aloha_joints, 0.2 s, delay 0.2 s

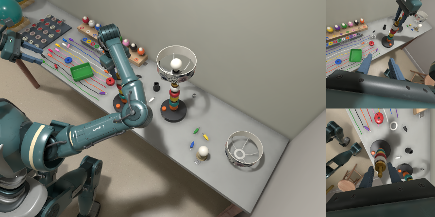R joints 124 61 -100 99 -70 107 -20, 420 -323 237, -1 -1 -100, 87 -50 0, 39. L joints 119 35 -76 119 -76 64 32, 356 -30 327, 33 -63 -71, -89 -46 0, 47. Torso joints 245. Base. Camera -169 -676 1026, 51 14 -85, 26 -97 -1
[2.081, 0.608, -1.327, 2.075, -1.320, 1.115, 0.553, 0.43, 2.169, 1.064, -1.746, 1.736, -1.224, 1.874, -0.351, 0.35, 0.245, 0.000, 0.000, 0.000]

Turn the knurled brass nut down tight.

[2.080, 0.609, -1.328, 2.076, -1.322, 1.114, 0.553, 0.43, 2.118, 1.067, -1.680, 1.738, -1.243, 1.893, -1.243, 0.35, 0.246, 0.000, 0.000, 0.000]
